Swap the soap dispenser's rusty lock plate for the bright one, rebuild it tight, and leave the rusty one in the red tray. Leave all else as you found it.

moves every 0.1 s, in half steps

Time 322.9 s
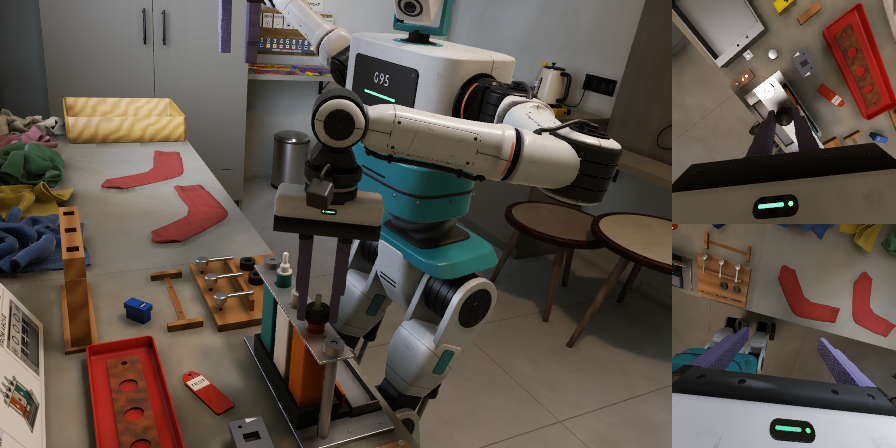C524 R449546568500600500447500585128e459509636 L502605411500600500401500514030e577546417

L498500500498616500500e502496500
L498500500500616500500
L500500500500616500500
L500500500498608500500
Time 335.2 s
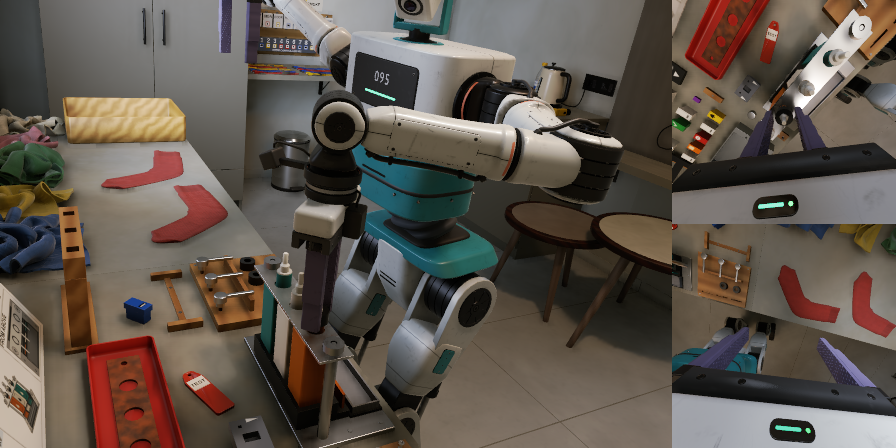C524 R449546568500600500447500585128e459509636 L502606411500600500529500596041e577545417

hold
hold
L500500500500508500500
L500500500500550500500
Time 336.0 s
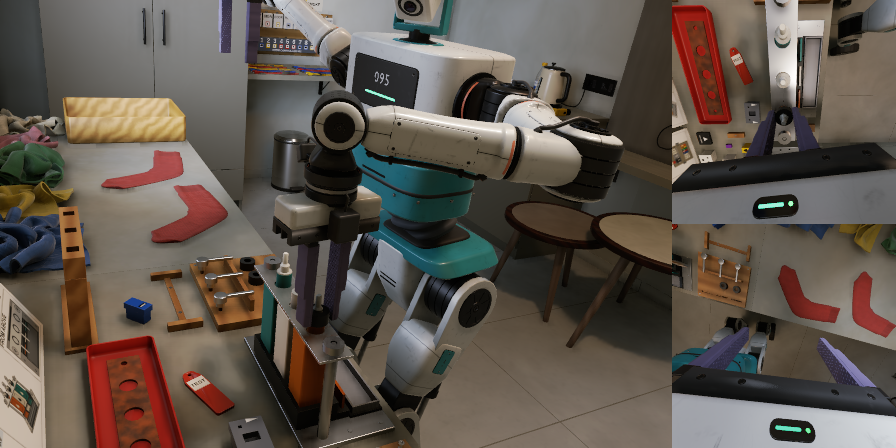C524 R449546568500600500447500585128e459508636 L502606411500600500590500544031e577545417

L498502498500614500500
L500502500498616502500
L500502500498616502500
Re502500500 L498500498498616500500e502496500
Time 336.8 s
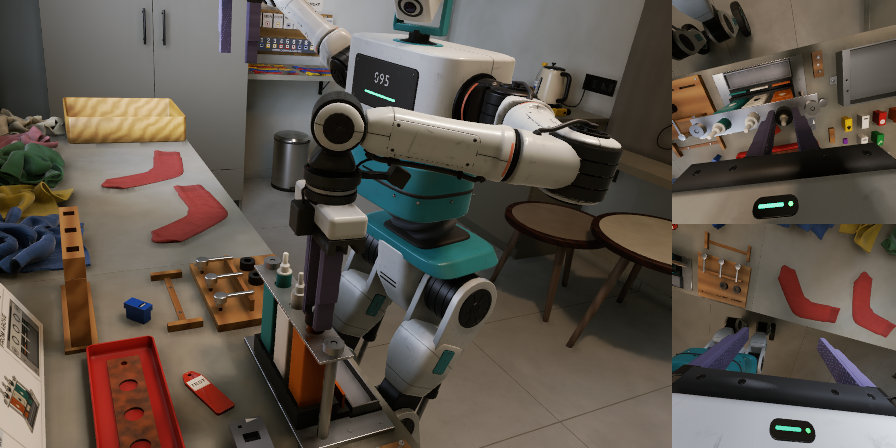C524 R449545568500600500447500585128e459508636 L502606412500600500526500403031e577546417

L498502498498616500500e504498501
L498500498498616500500
L498500498498614500500
L498502498498614502500
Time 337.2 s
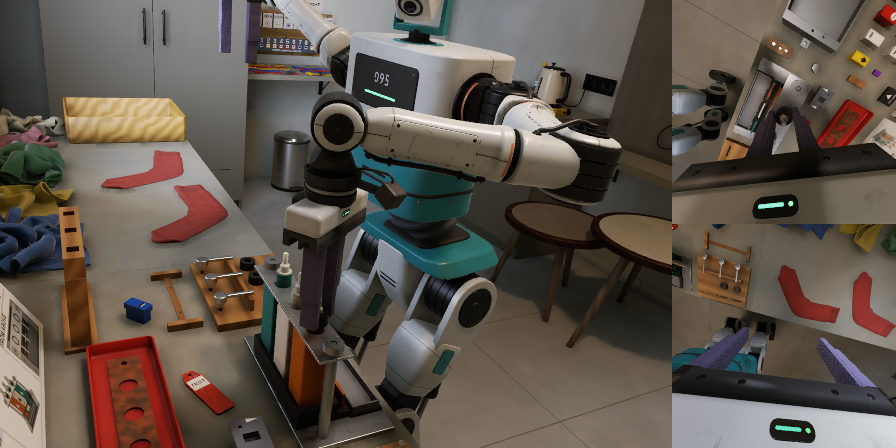C524 R449546568500600500447500585128e459508636 L502606412501600501442501419031e576546417

L498502498498616502500
L498500498498616502500e504496501
L498500500498614502500
L498500500498614502500
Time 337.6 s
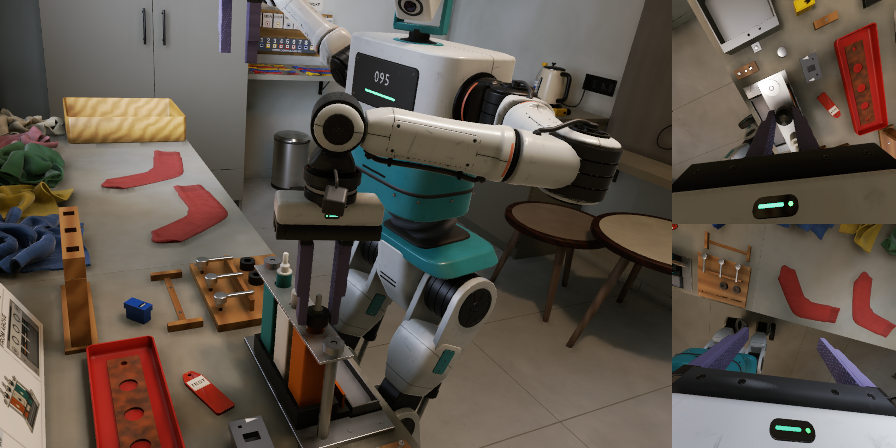C524 R449546568500600500447500585128e459508636 L502606411500600500400500493031e577545417

L500500500498616502500
L500500500500616500500
L498500500500616500500
Re502500500 L498502500500616500500e502496500
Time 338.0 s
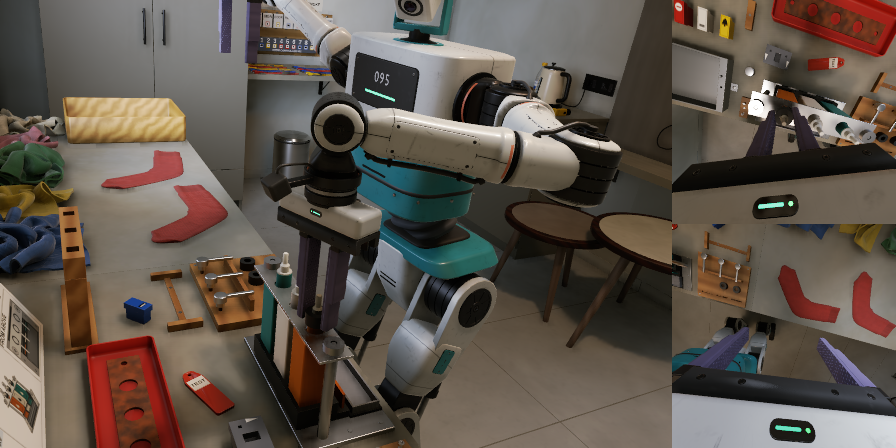C524 R449546568500600500447500585128e459508636 L502606411500600500432500573031e576546417

L500502500500606502500
L500500500500566502500
hold
L498500500500504500500
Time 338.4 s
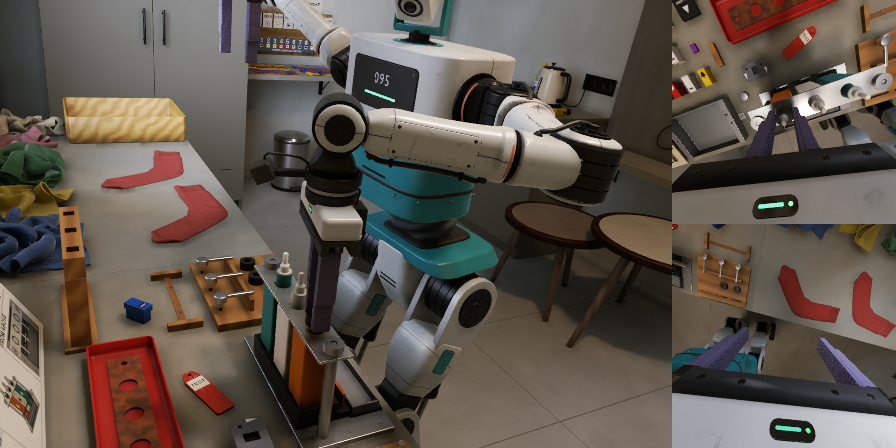C524 R449546568500600500447500585128e459508636 L502606411500600500477500597031e577546417

hold
hold
L500500500500500502510
hold
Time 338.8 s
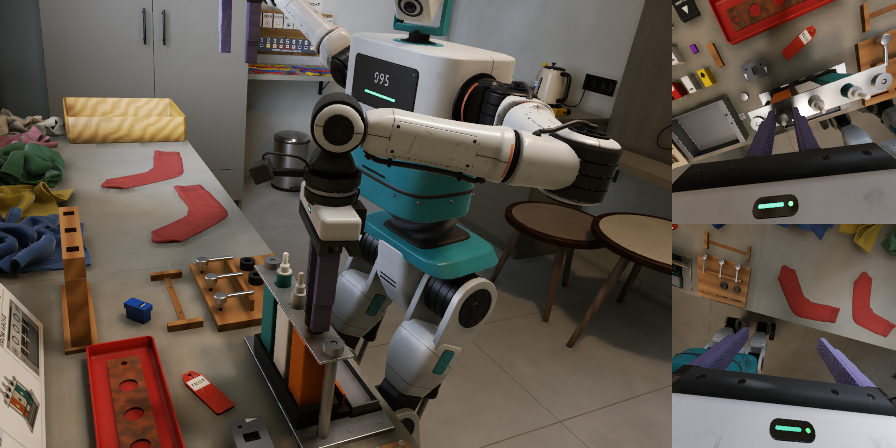C524 R449546568500600500447500585128e459508636 L502606411500600500477500597031e577546417

hold
hold
hold
hold
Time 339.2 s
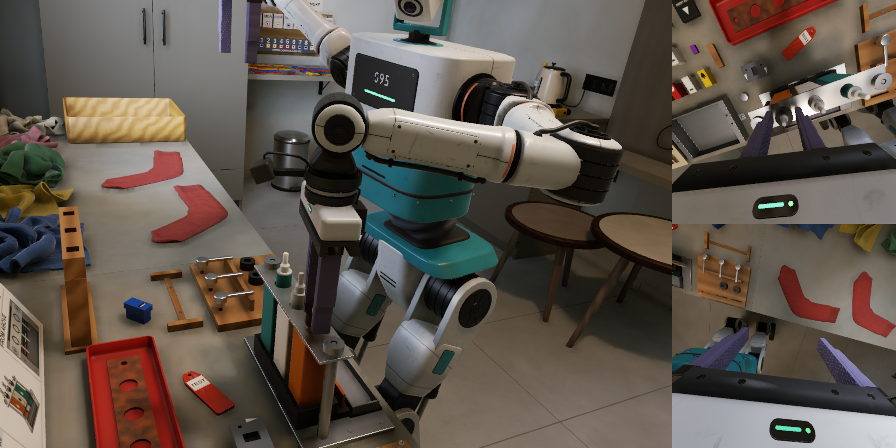C524 R449546568500600500447500585128e459508636 L502606411500600500477500597041e577546417

L500500500500492500500
L500500500500450500500
L500500500500406500500
L500500500500388500500
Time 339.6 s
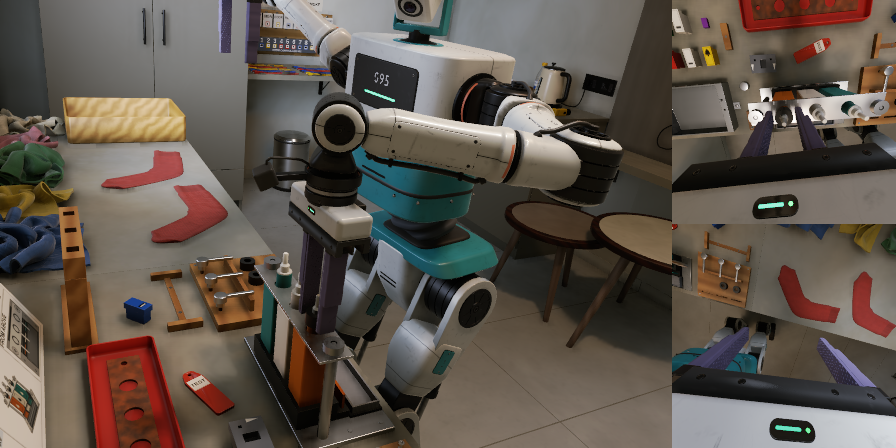C524 R449546568500600500447500585128e459508636 L502606411500600500443500582041e577546417

L500500500502386500500
L500500500502386500500e502496500
Re496504499 L500502500502384500500
L500500500500384500500
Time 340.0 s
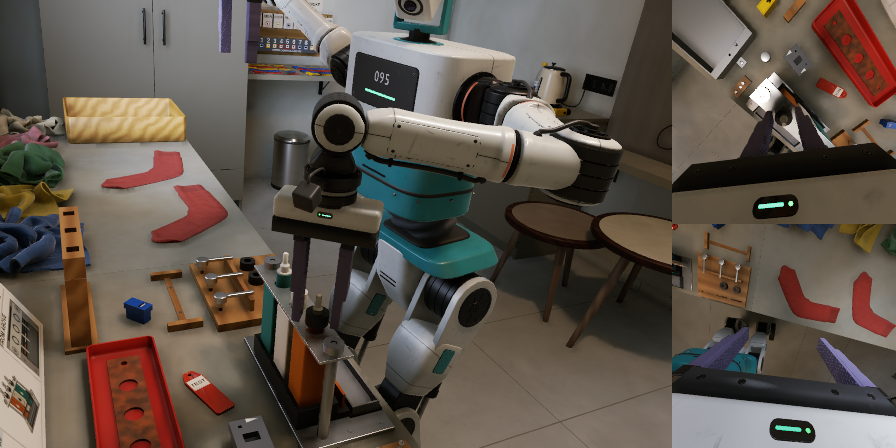C524 R449546568500600500447500585128e459508636 L502607411500600500400500508041e577546417

L500500500500384500500e502498500
L500500502500386500500
L500500500502386502500
L500500500502384502500
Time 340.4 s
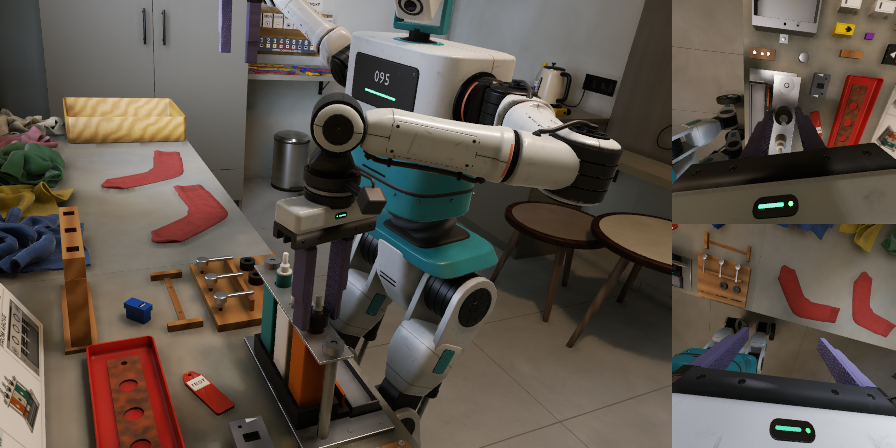C524 R449546568500600500447500585128e459508636 L502607411500600500430500428041e577546417

Re502500500 L500500500502384500500e502494500
L500500500500384500500
L500498500500384500500
L500500500500386500500
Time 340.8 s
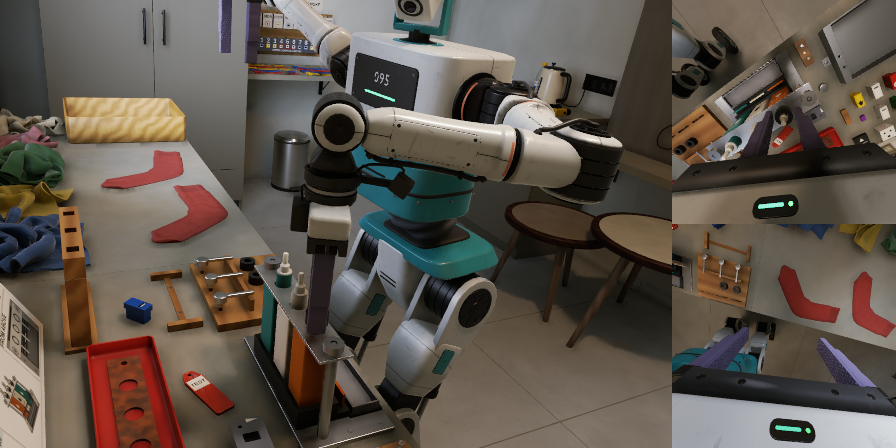C524 R449546568500600500447500585128e459508636 L502606411500600500512500401041e577545417

L500502500500386500500
L500500500502384500500
L500500500502384502500e504496501
L500500500500384500500
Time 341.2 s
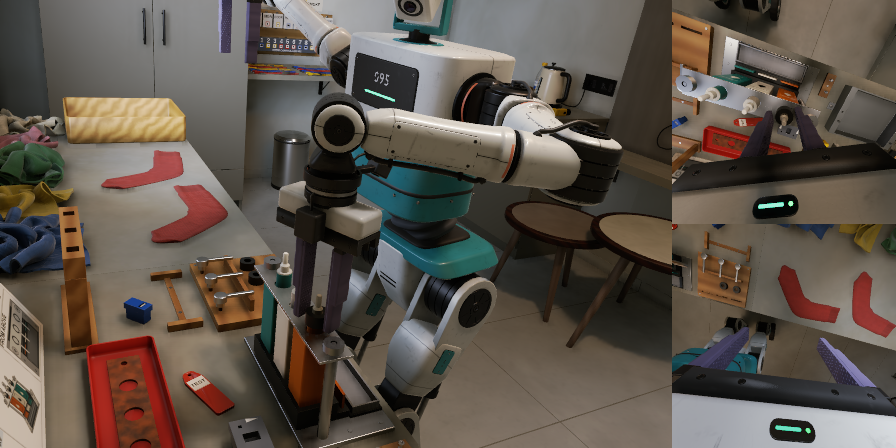C524 R449546568500600500447500585128e459508636 L502607411500600500584501446041e577545417

L500500500500386500500
L500500500500386500500
L500500500500384500500
L500500500502384500500e502496500
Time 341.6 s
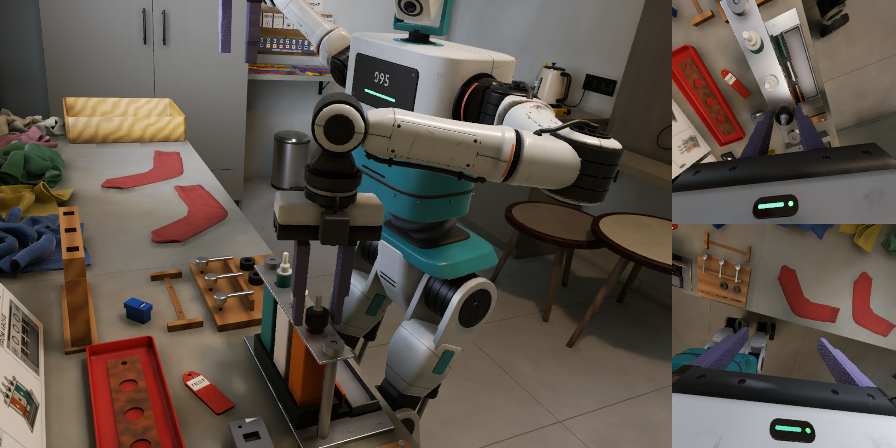C524 R449546568500600500447500585128e459508636 L502606411500600500595500531041e577546417

L500500500502384500500
L500500500500384500500
L500502500500394500500
L500500500500434500500
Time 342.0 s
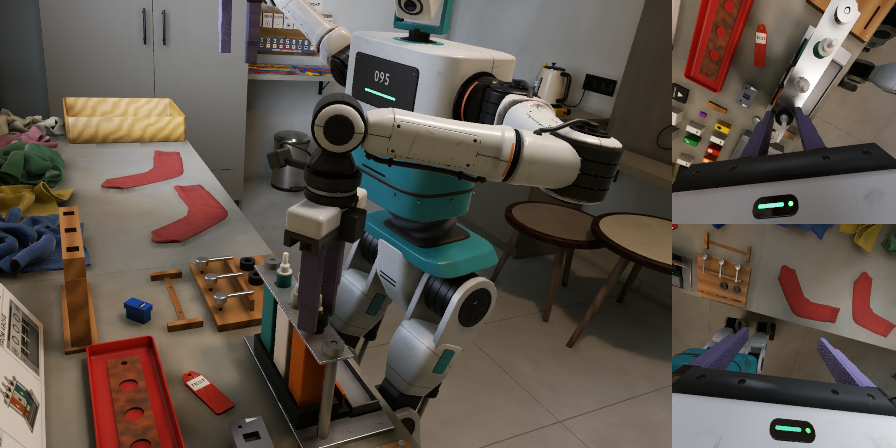C524 R449546568500600500447500585128e459508636 L502607411500600500538500592041e577545417

hold
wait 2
L500500500500500500460
hold
hold
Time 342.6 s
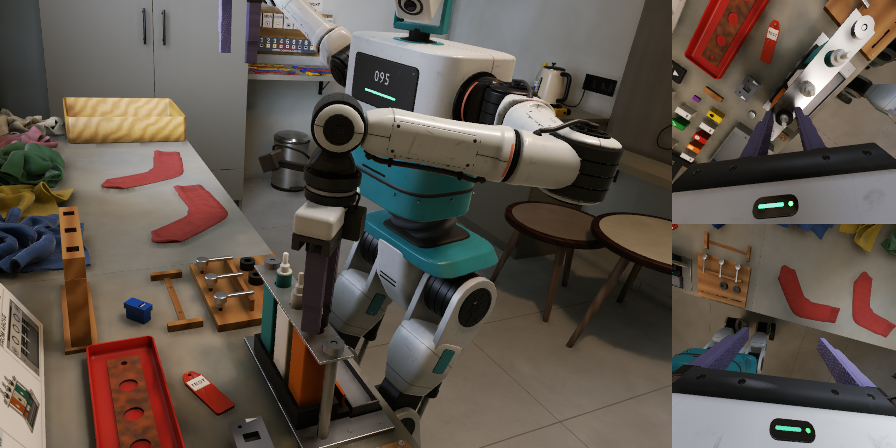C524 R449546568500600500447500585128e459508636 L502607411500600500529500596041e577545417

hold
hold
hold
L500500500500524500500
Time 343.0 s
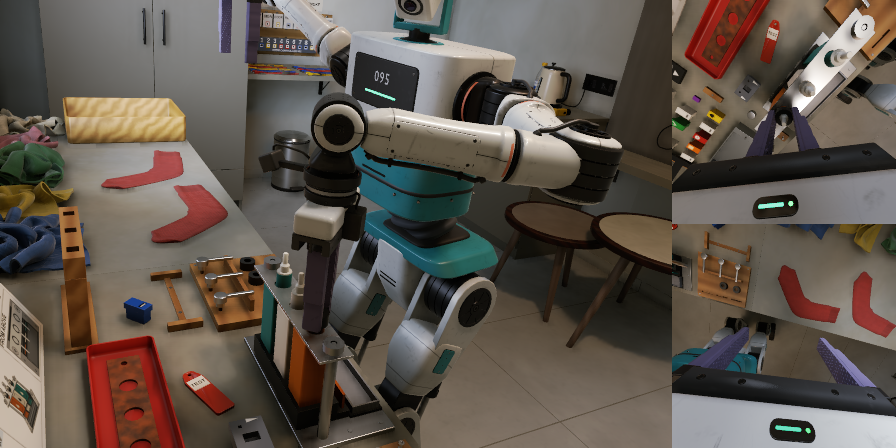C524 R449546568500600500447500585128e459508636 L502607411500600500529500596030e577545417

L500500500500566500500
Re502500500 L500500500500594500500e502494500
L500500500500602500500
L500500500500604500500
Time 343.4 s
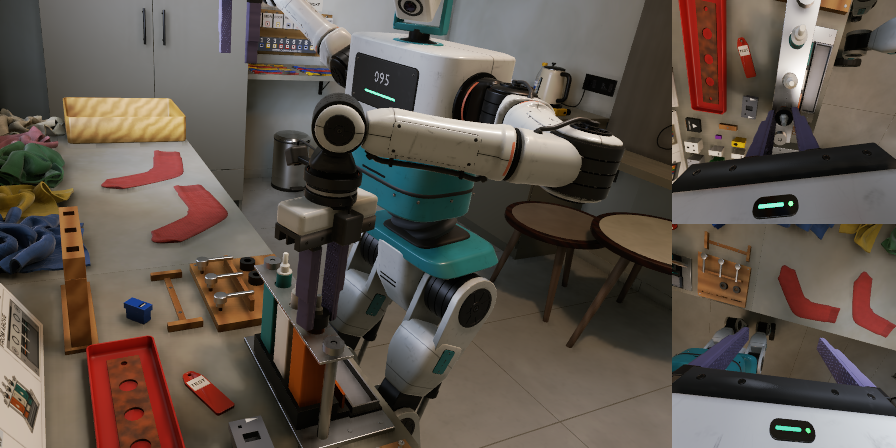C524 R449546568500600500447500585128e459508636 L502607411500600500580500561030e577545417

L500500500500606500500
L500500500498606500500
L500500500498604500500
L500500498498604500500
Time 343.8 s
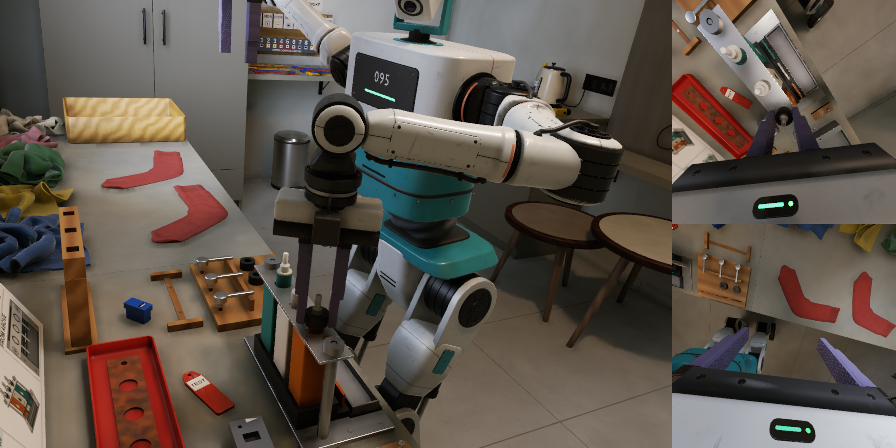C524 R449546568500600500447500585128e459508636 L502607412500600500599500485030e577546417

L498500498498604500500
Re502500500 L498500498498604500500e500494500
L500500500498604500500
L500500500498604500500
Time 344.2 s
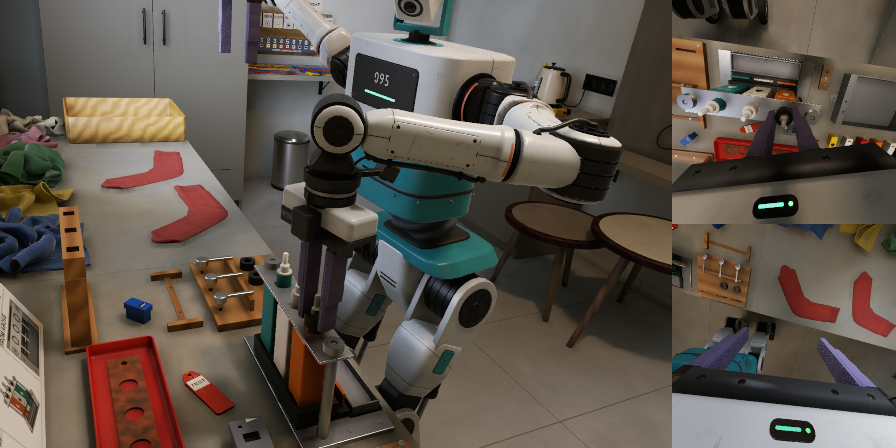C524 R449546568500600500447500585128e459508636 L502607411500600500558500418030e577545417

L500500500498604500500
L500500498498604500500
L500500498498604500500
L498500498498604502500
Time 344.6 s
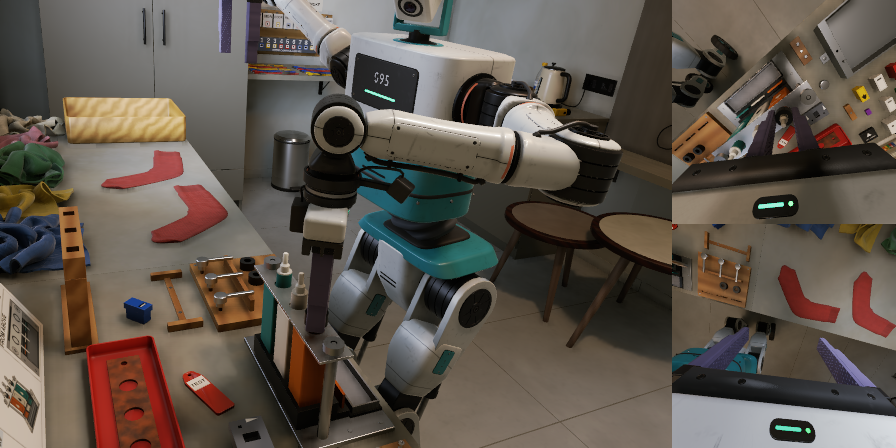C524 R449546568500600500447500585128e459508636 L502607412500600501482501402030e577546417

L498500498498604502500e504496501
Re494506497 L498500498498604502500
L498500498498606502500
L500500500500492500500
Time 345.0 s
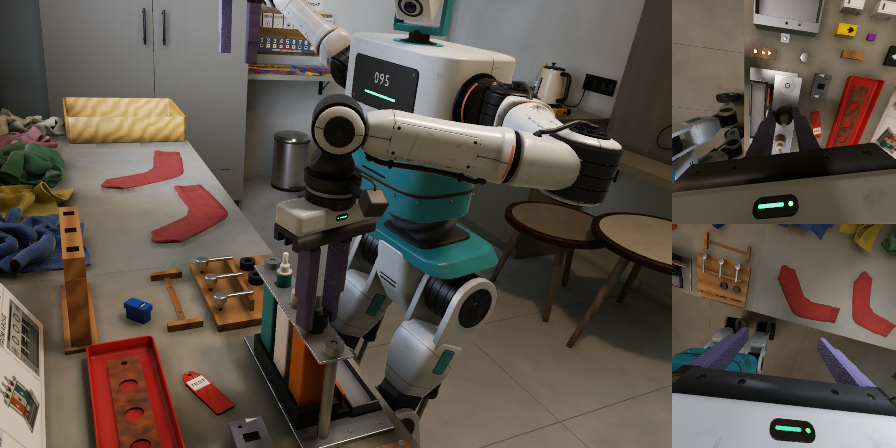C524 R449546568500600500447500585128e459509636 L502607411500600501418500443032e577546417

hold
hold
hold
hold
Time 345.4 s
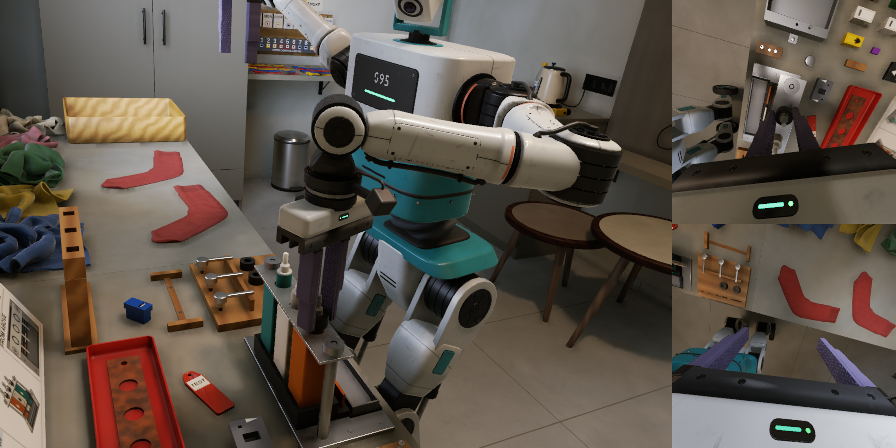C524 R449546568500600500447500585128e459509636 L502607411500600501433501426031e577546417

L500500500500508500500
L500500500498516500500
L500500500498520500500
L500500498498520500500
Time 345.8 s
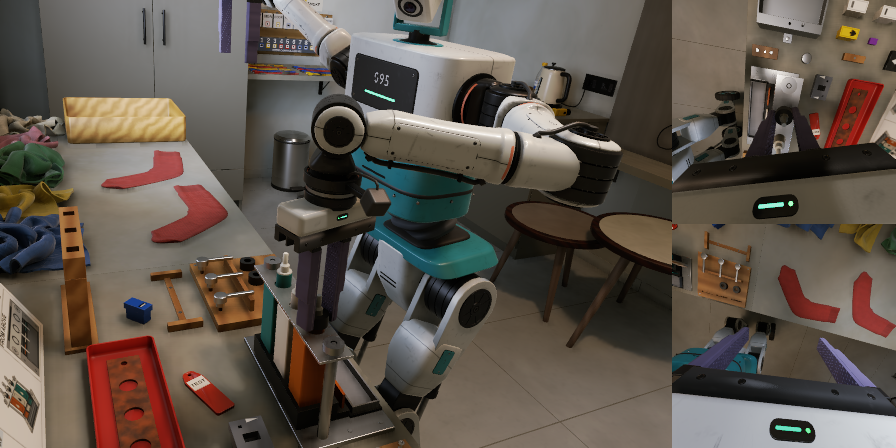C524 R449546568500600500447500585128e459509636 L502607411500600501425500433031e577546417

L500500498498514500500
hold
hold
L500500500500544500500
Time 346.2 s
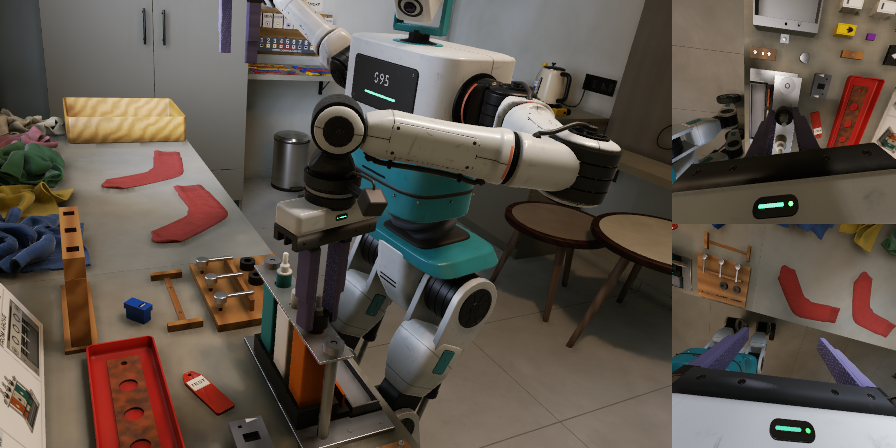C524 R449546568500600500447500585128e459509636 L502607411500600500421501439031e577546417

L500500500500586500500
L500500500500600500500e502496500
L500500500500596500500
L498502500500572500500
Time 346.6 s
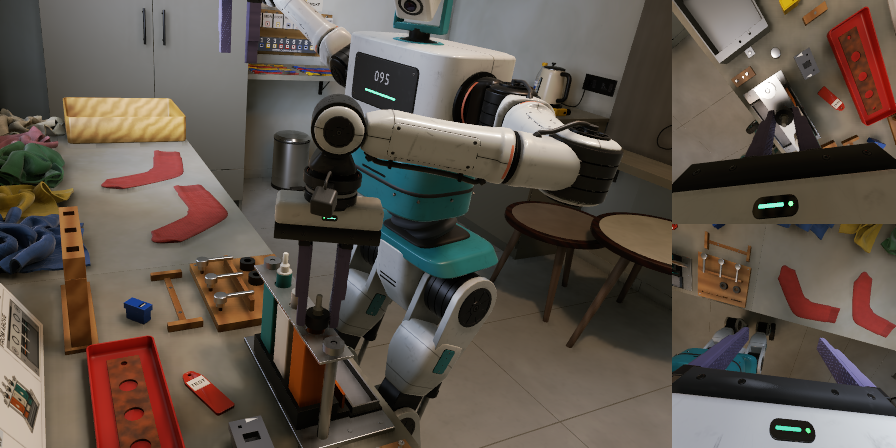C524 R449546568500600500447500585128e459508636 L502607411500600500400500504031e577546417

R500500500 L500502500500548500500
L500502500500536500500
L500502500500536500500
L500502502500538500500
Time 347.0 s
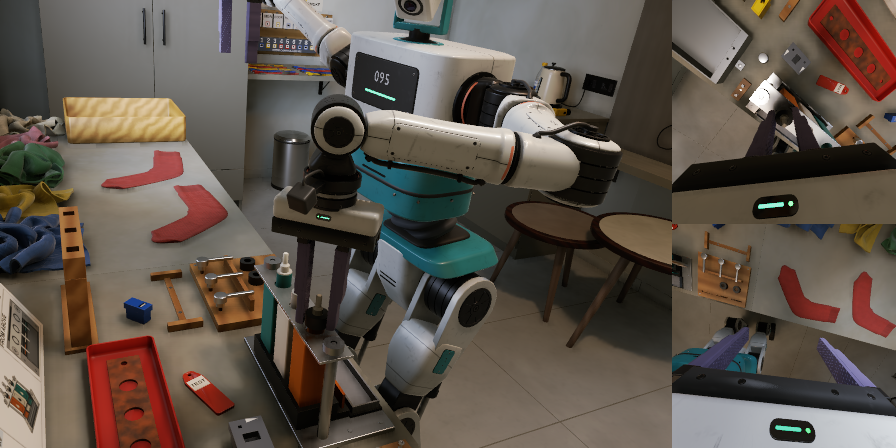C524 R449546568500600500447500585128e459509636 L502607411500600500403500526031e577546417

L500500500500492500500
hold
hold
hold
hold
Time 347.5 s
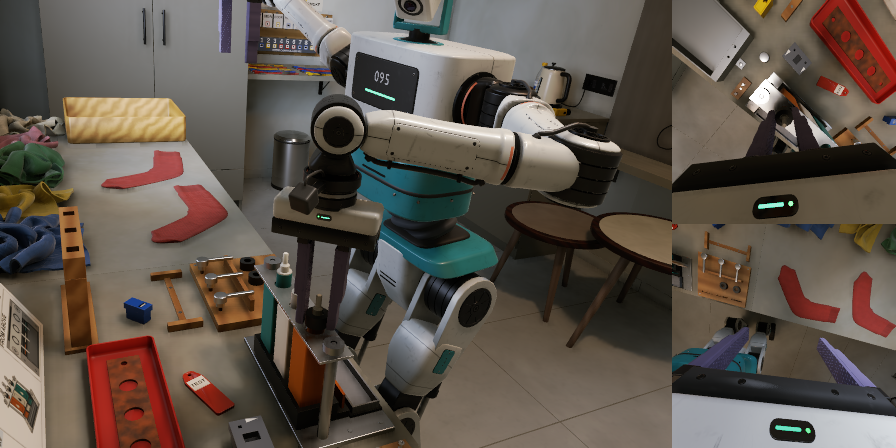C524 R449545568500600500447500585128e459508636 L502607411500600500403500523030e577546417

L500500500500506500500
L500500500500516502500
L500500500500520502500
L498500500500518500500
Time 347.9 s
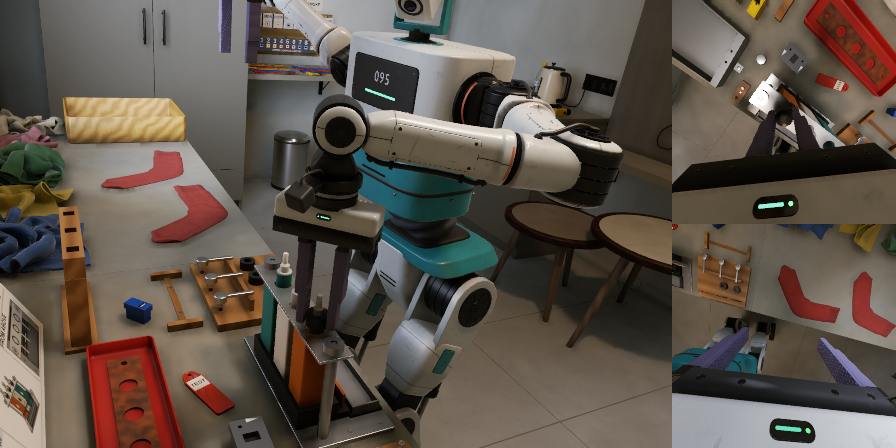C524 R449545568500600500447500585128e459508636 L502607411500600500405500532031e577546417

L500500500500516500500
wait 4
L500500500500504500513
hold
hold
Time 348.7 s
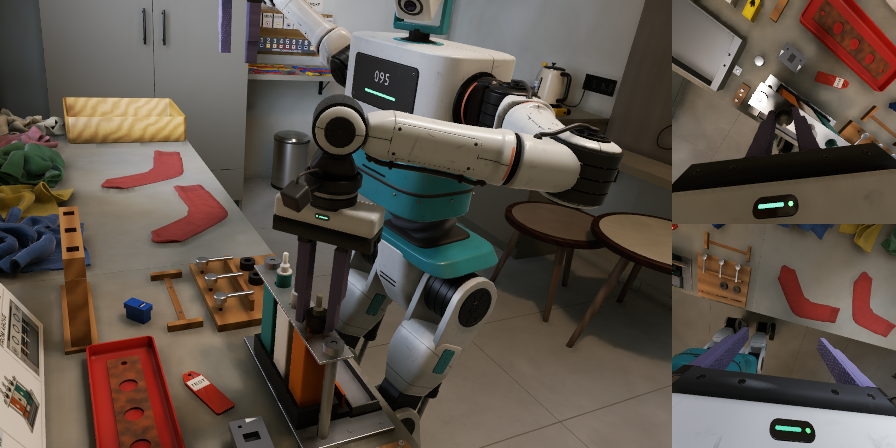C524 R449545568500600500447500585128e459508636 L502607411500600500407500536031e577547417

hold
hold
hold
L500488500500502500500
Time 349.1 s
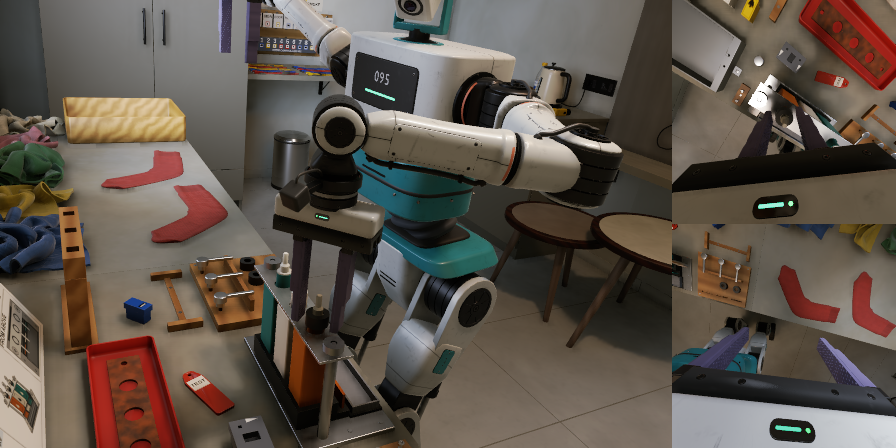C524 R449545568500600500447500585128e459508636 L502607411500600500407500537044e577547417

L500466500500504500500
L498444502500508500500
L499428504500516500500
L491432525500522500500
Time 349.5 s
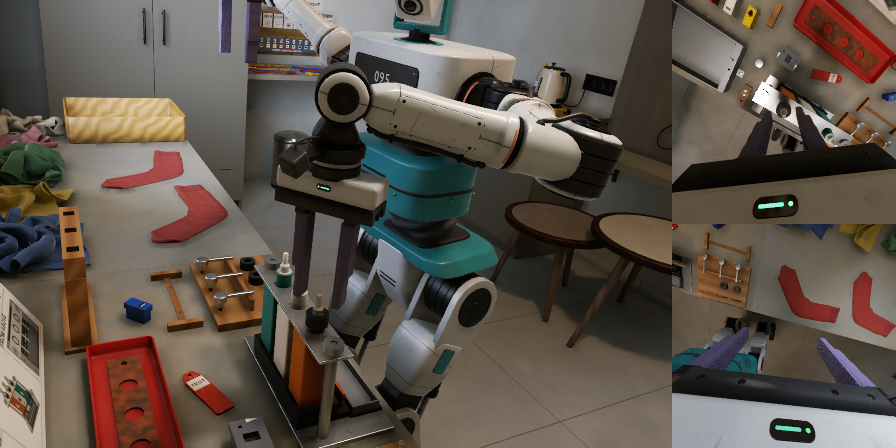C524 R449545568500600500447500585128e459508636 L502596411500600500410500544044e576543417

L475452565500524500500
L465474596498522500500e457480504
L459490611500522500500
L456500617500520500500
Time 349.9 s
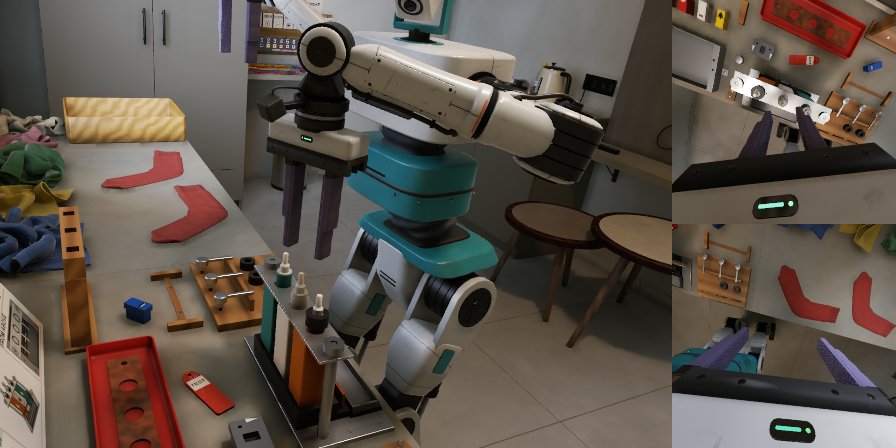C524 R449545568500600500447500585128e459508636 L495588430499600500419500559044e567539418

L456502617500520498500
L456504617502520500500
L458508617502522500500
L461526610502522500500
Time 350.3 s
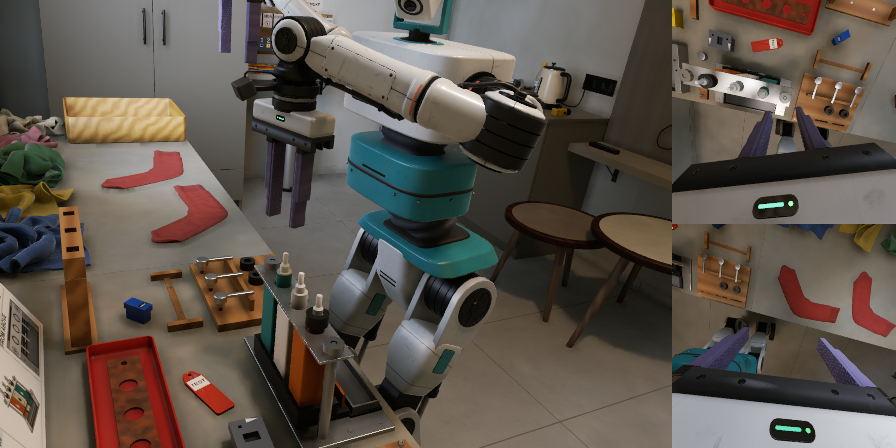C524 R449546568500600500447500585128e459508636 L487589453500600499428500569044e550539422

L462552600502522500500e431512529
L466574590502522500500
L469586581502520502500
L471594577502520502500
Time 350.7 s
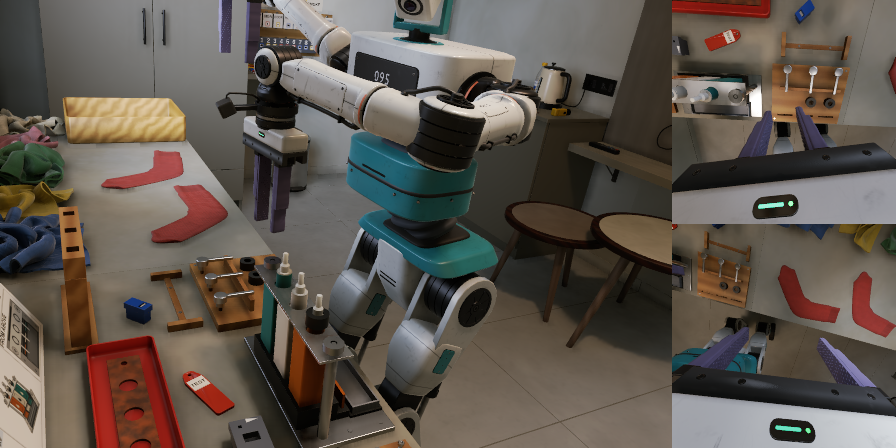C524 R449546568500600500447500585128e459508636 L478604477500600500442500582044e536544429

L472596575502520500500
L475594569500518500500
L478592560500516502500
L484580540502512502500
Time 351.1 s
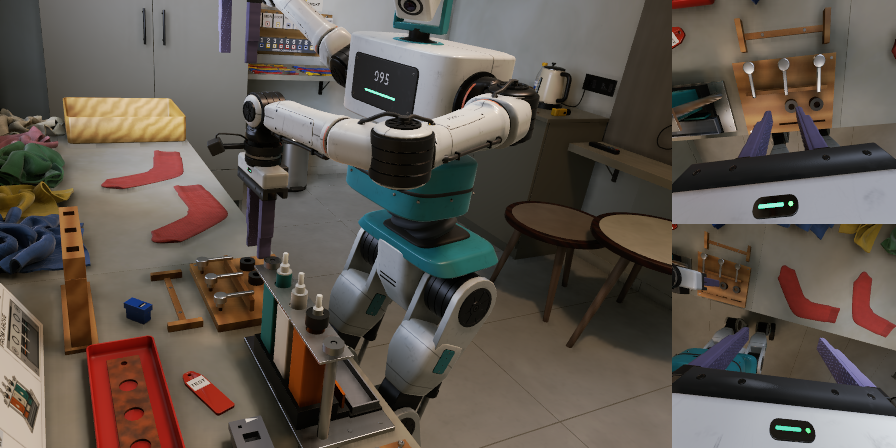C524 R449545568500600500447500585128e459508636 L473626493501600500455501589044e525555439

L491560519
L497538506500502502500
L500516500
hold
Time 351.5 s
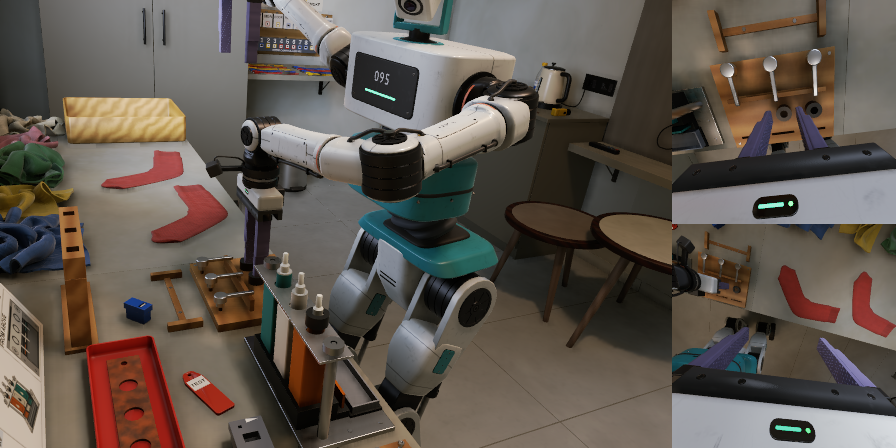C524 R449545568500600500447500585128e459508636 L472635495500600500457500590044e523559441

hold
hold
Re503510496 L504512503e500514498
L508526503
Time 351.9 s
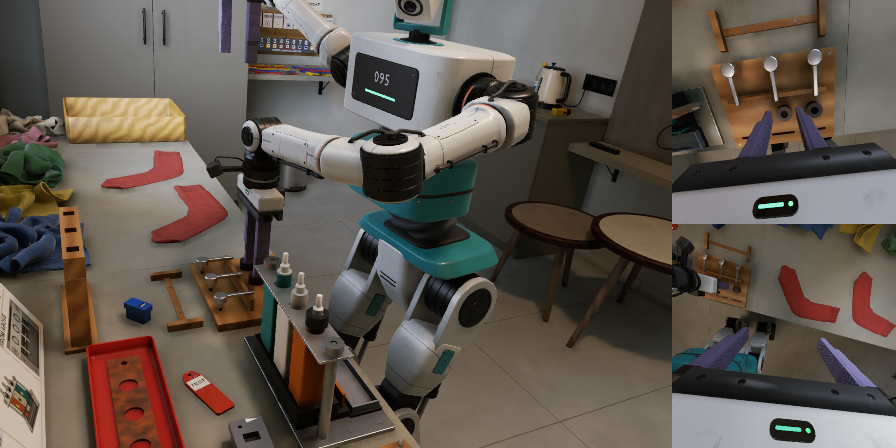C524 R449546568500600500447500585128e459509636 L472636496500600500457500590044e523561441

L506530503500500498500
L500526500
L500518500
L500508500
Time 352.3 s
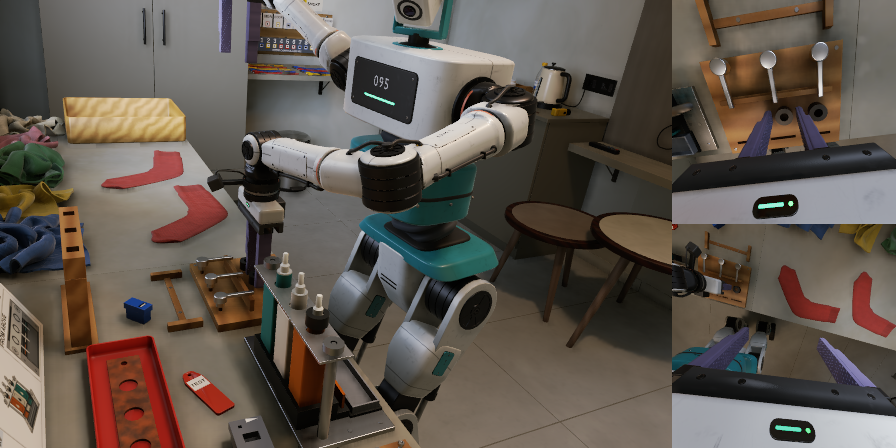C524 R449545568500600500447500585128e459510635 L473642496500600500457500590044e524564441

hold
hold
L500498500500500500460
L500498500500500500460
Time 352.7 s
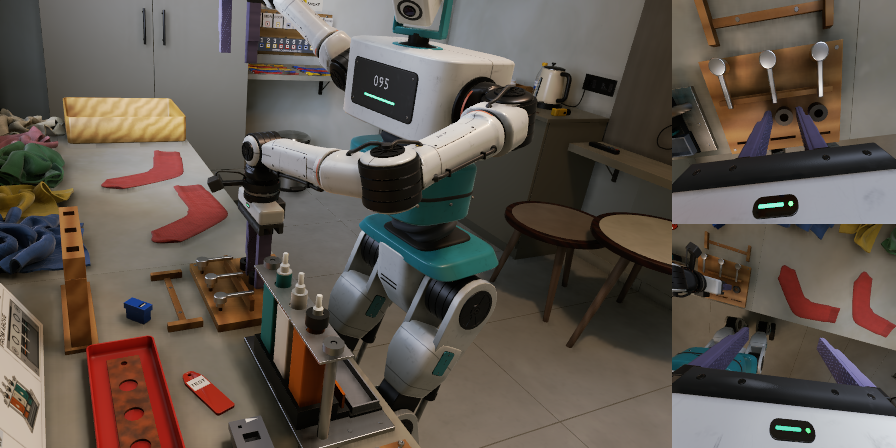C524 R449545568500600500447500585128e459510635 L473642496500600500457500590044e524564441

L500500500500500500460
L500500500500500500460
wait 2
L500496500
L500476500
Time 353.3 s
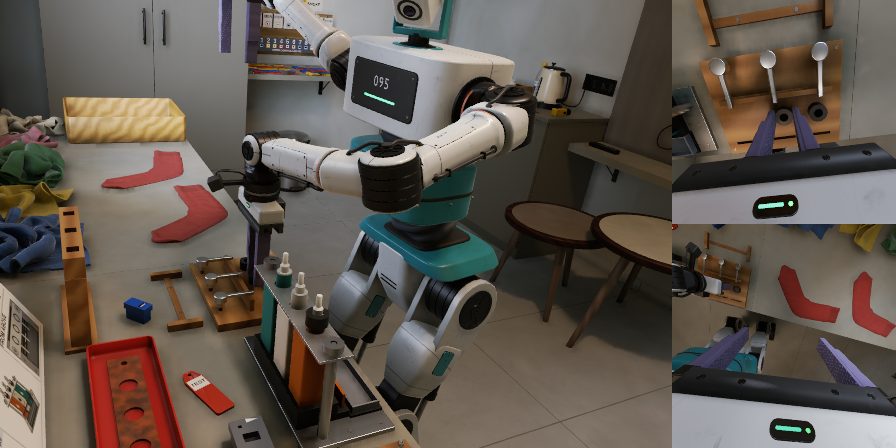C524 R449545568500600500447500585128e459510635 L473641496500600500457500590031e524564441

L501452496500492500500
L506432485502460500500
L510422469500426500500
L514426459500406498500
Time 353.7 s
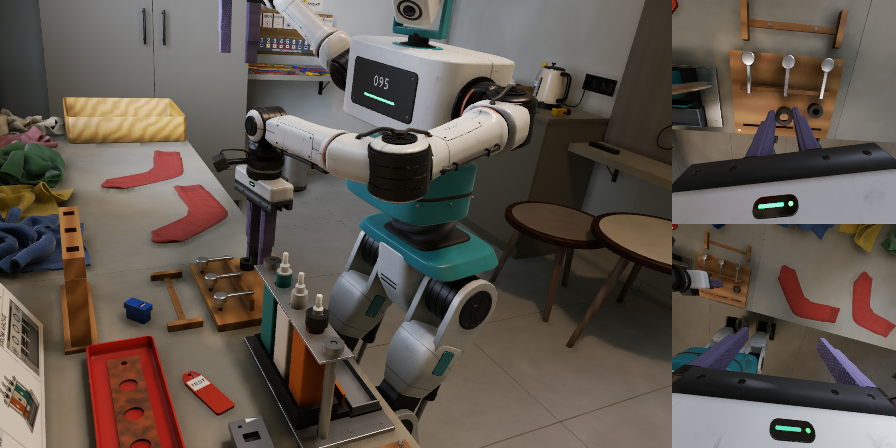C524 R449545568500600500447500585128e459510635 L474627492500600500432500574031e526557437

L516434458502398498500
L516438456500394500500
L516440456500392498500
L514440455500392498500
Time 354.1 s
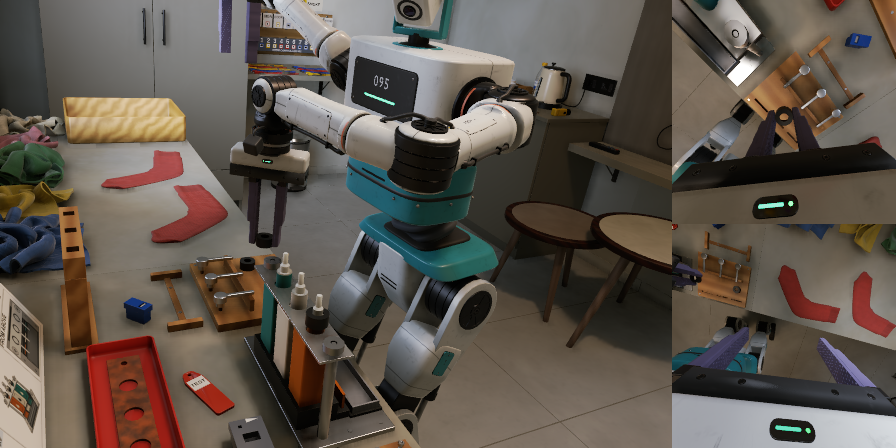C524 R449545568500600500447500585128e459510635 L477613482500600500400500502031e533551431

L514438455500392498500
L514438455500392500500
L516440456500392500500
L516444454500392500500e532466484
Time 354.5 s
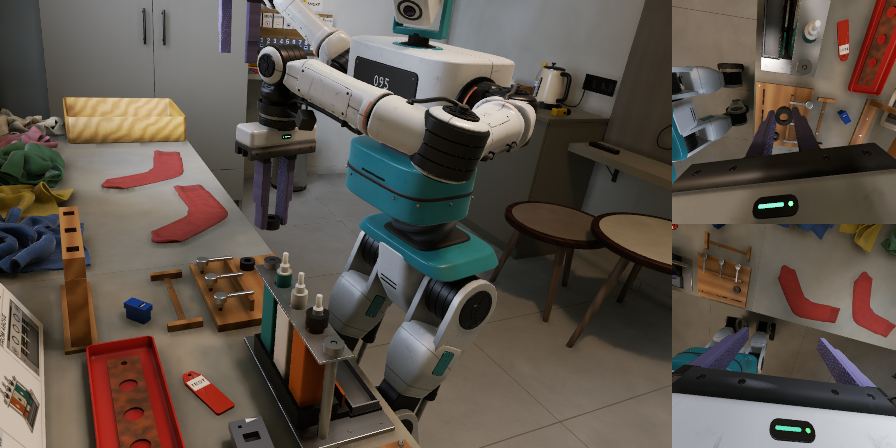C524 R449545568500600500447500585128e459510635 L480601474500600500424500435031e540545427

L517450450500392498500e532466486
L517460446500392498500
L520470440500392500500
L521482436500392500500
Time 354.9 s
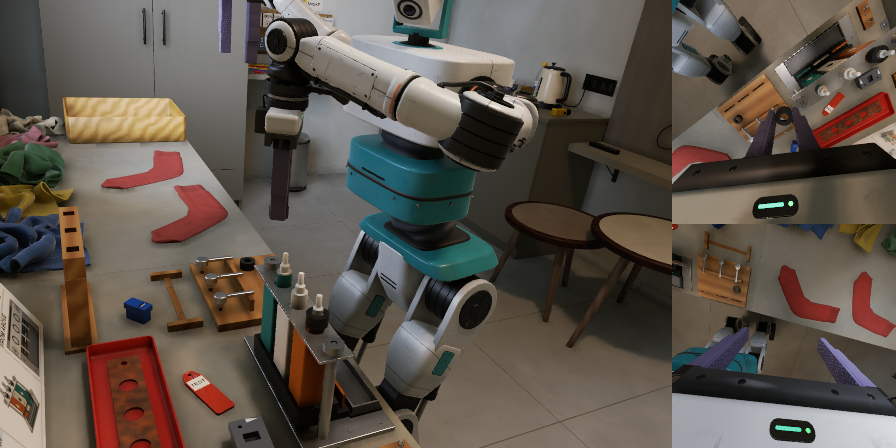C524 R449546568500600500447500585128e459509635 L484590460500600500508500400031e548539423

L523490432500392500500
L524496429500392500500
L524500427500394500500
L524502427500394498500e544496490
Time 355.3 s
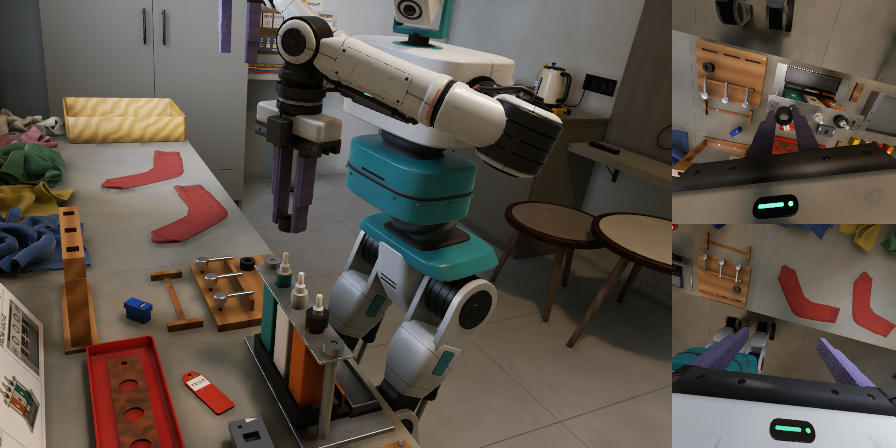C524 R449545568500600500447500585128e459509635 L490589445500600501579501438031e559539420

L524500427500392498500e543494492
L523502431500392500500
L520508438498392500500
L514518455498392498500
